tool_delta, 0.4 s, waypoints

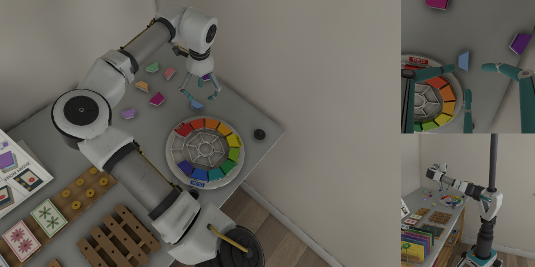R 54 731 541, 8 100 5, 86 -10 51, 57, tips 0 -35 200, 31 18 199, -30 17 200. Base. Camera 818, 7 88 46, 100 -7 0

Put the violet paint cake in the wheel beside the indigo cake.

R560553503496505476501t500500500i500500500m500499500 B500499500
